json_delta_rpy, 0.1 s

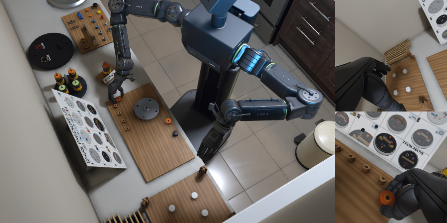R 448 -288 26, 7 27 -96, 96 -27 0, 28, tips 13 19 104, 20 59 105, 5 59 105, -8 33 55, -17 33 50. L 482 278 316, 0 0 -100, -100 0 0, 81, tips 13 10 103, 18 -89 104, 3 -90 105, -11 -90 102, -24 -88 86. Base. Camera 969 443 1515, -37 -28 -88, -63 77 2

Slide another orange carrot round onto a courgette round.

{"right": {"position": {"x": 2.8, "y": -2.7, "z": 6.9}, "grip": 0.15, "thumb": {"thumb_x": 0.0, "thumb_y": -2.5, "thumb_z": 0.9}, "index": {"index_x": 0.7, "index_y": 1.4, "index_z": -0.2}}}
